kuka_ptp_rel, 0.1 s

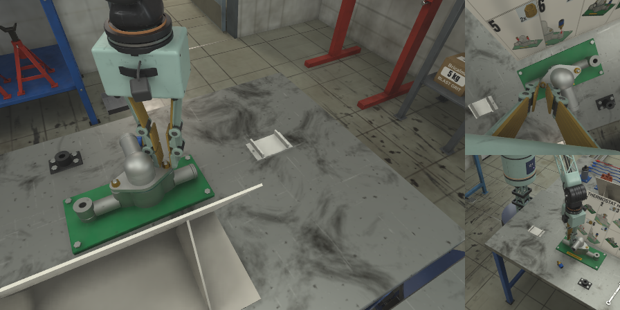R joints 34 59 69 0 52 -94, 839 -546 96, 0 0 -100, 86 -51 0, 20. Torso joints 228. Camera 923 -121 538, -33 -60 -73, -88 47 2

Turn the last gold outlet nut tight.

GRIP(0.1)
